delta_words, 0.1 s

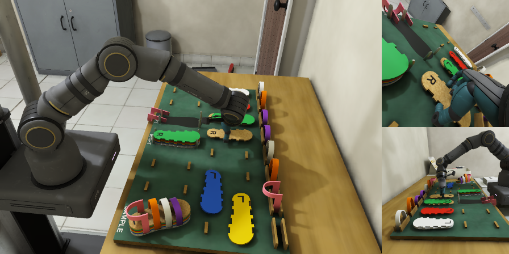R 119 627 773, 0 100 0, 11 0 99, 29, tips 13 11 91, 13 68 92, 5 36 62. Base. Camera 650, 1 61 79, 100 -1 0

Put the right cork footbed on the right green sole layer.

R close 16t502512500i502488500 B500500500
